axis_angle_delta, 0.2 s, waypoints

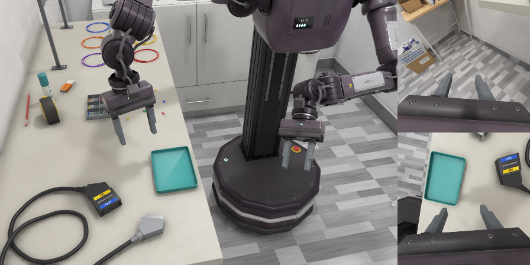R 434 -585 935, 20 9 -98, 30 -95 -2, 70. L 518 -185 827, 72 -38 -58, -62 -72 -30, 48. Camera 1099 -570 1495, -74 15 -65, 20 98 0

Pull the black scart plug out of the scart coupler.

right position: 3.3 -4.0 -0.2; rotation: 0.11 -0.63 0.77 4.5
left position: 1.1 -1.8 1.6; rotation: 0.01 -0.76 -0.65 11.0
